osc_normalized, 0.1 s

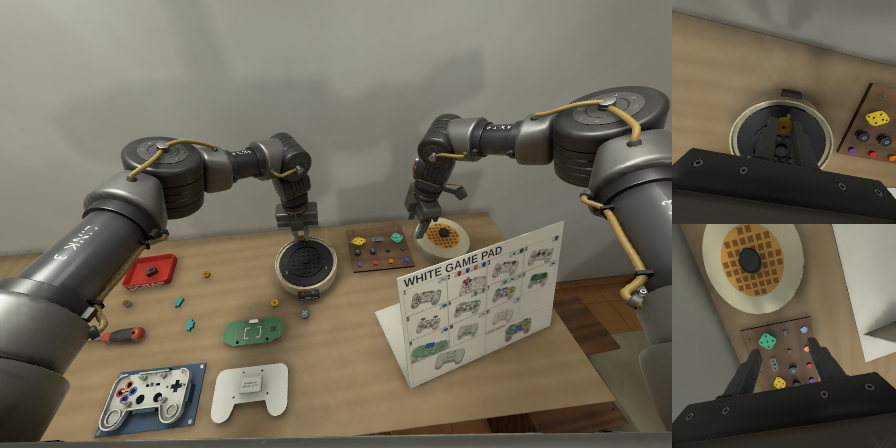R 636 -259 133, 0 0 -100, -99 -11 0, 64. L 632 79 98, -1 1 -100, 7 -100 -1, 19. Base. Camera 156 -31 702, 65 1 -76, -1 -100 -2

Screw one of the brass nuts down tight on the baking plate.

[0.000, 0.002, 0.000, 0.000, 0.000, 0.000, -0.17, 0.001, -0.003, 0.001, 0.000, 0.000, 0.000, 1.00, 0.000, 0.000, 0.000]
